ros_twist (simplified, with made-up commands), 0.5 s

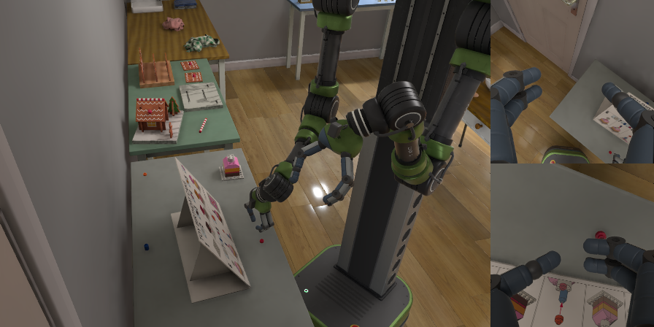R 403 -217 789, 8 -5 -100, 11 99 -4, 23, tips 0 -21 129, 12 20 131, -12 19 131. L 619 149 1307, 71 0 -71, 6 -100 6, 71, tips 0 44 145, 12 -44 146, -12 -44 146. Base. Camera 1168 528 1843, -56 -59 -59, -73 69 0

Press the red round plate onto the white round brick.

right_twist: {linear: {x: 0.011, y: 0.045, z: -0.010}, angular: {x: 0.05, y: 0.09, z: 0.06}}
right_gripper: {position: 0.023}
right_thumb: {thumb_x: 0.000, thumb_y: 0.000, thumb_z: 0.000}
right_index: {index_x: 0.000, index_y: 0.000, index_z: 0.000}
right_middle: {middle_x: 0.000, middle_y: 0.000, middle_z: 0.000}
left_twist: {linear: {x: 0.000, y: 0.001, z: 0.000}, angular: {x: 0.00, y: 0.00, z: 0.00}}
left_gripper: {position: 0.071}
left_thumb: {thumb_x: 0.000, thumb_y: 0.000, thumb_z: 0.000}
left_index: {index_x: 0.000, index_y: 0.000, index_z: 0.000}
left_middle: {middle_x: 0.000, middle_y: 0.000, middle_z: 0.000}
cmd_vel: {linear: {x: 0.000, y: 0.000}, angular: {z: 0.000}}
